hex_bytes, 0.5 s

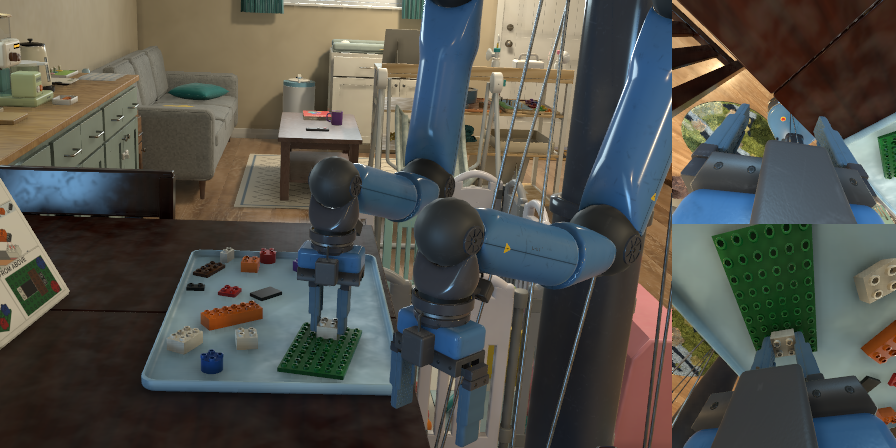R 10 514 1159, 0 100 0, -98 0 19, 30. L 134 486 848, 0 100 0, -64 0 77, 94. Base. Camera 547, 1 29 96, 100 -4 0

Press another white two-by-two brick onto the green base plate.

8048057FA80080080086F800800800800800800000800800800
